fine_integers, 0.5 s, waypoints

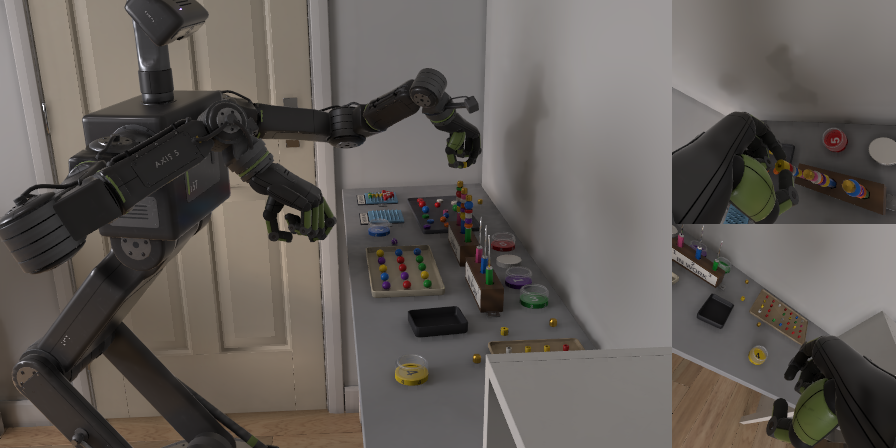R 391 -286 238, 0 1 -100, 99 16 0, 13, tips 17 27 106, 18 67 107, 7 44 74, -10 40 66, -21 39 60. L 591 315 202, 0 0 -100, -56 -83 0, 3, tips 17 -33 106, 18 -59 108, 7 -44 70, -10 -41 62, -22 -39 57. Base. Camera 729 -1329 660, -24 91 -34, 97 25 -4
39052,-28577,23834,-20374,-23876,-120,1294,1722,2721,10645,1753,6661,10749,658,4369,7405,-957,3997,6591,-2145,3853,5986,59129,31471,20197,-30049,9116,37,335,1732,-3290,10616,1822,-5868,10792,672,-4382,7044,-957,-4095,6230,-2159,-3937,5675,0,0,0

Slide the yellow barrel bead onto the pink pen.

39048,-28650,23823,-20379,-23884,-137,1310,1715,2657,10645,1754,6662,10744,659,4379,7360,-963,4062,6544,-2127,3855,5993,63957,14083,17196,-29115,11799,-16,209,1729,-3344,10576,1812,-5714,10726,663,-4374,7092,-962,-4111,6224,-2141,-3936,5668,9,-12,2
